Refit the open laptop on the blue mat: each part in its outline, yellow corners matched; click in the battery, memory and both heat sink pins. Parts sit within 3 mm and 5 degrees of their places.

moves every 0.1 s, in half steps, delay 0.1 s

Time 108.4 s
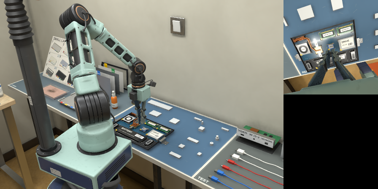C527 R482701575500600499574499433008e431568546

R442512526e468508497
R462516517
R485510508
R496502503
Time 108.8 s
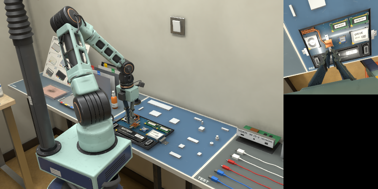C527 R471704580500600499574499433008e422570545

hold
hold
R501512498
R502524496
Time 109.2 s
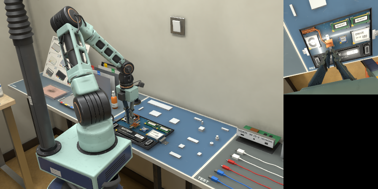C527 R471704580500600500574500433008e422570546

R501522498
R503514499
R500512500
R500512500
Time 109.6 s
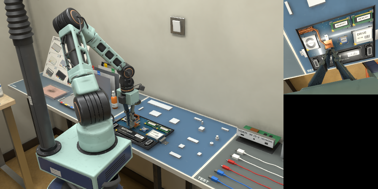C527 R471708579500600500574500433008e424572548

R500514500
R501518498
R501520498
R501518498
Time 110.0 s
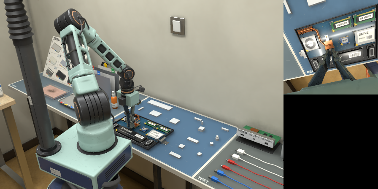C527 R471710580500600500574500433008e424573549

R501520498
R501518498
R501514498
R501508498
R501506498
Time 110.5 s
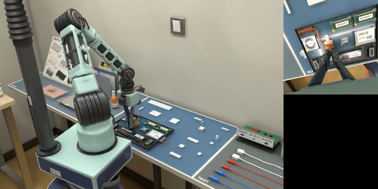C527 R471710580500600500574500433008e424572549

hold
hold
R501506498500500500510
R501506498500500500509
hold
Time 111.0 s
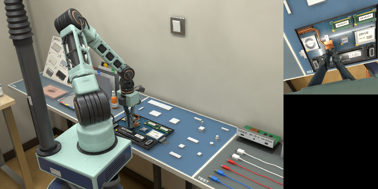C527 R471710580500600500574500433010e425572549

hold
R500490500
R503474499e489490487
R521464495500500500507
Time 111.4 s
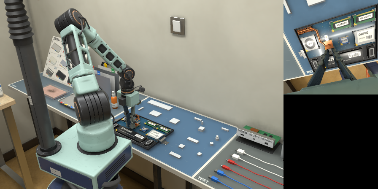C527 R472708579500600500574500433017e424572548

R550464485
R584472476
R609486468
R618496466e573510524
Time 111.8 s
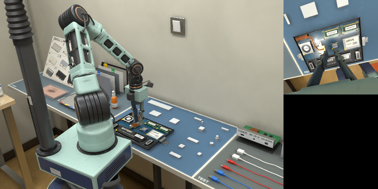C527 R488702575499600500574501433024e434568548

R622500464
R619500465498500499500
R622500464
R618500466e580524514
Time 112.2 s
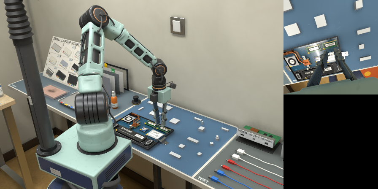C527 R511702568499600500574501433024e448571552

R621500466e581530513
R619500465e582530506
R618500464e583532500
R619500465e586534495
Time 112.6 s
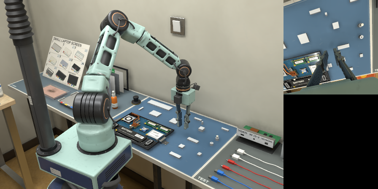C527 R538702560499600500574501433024e467578554

R620500467e586538490
R610502469e579538487
R598504472e569538484
R577506477
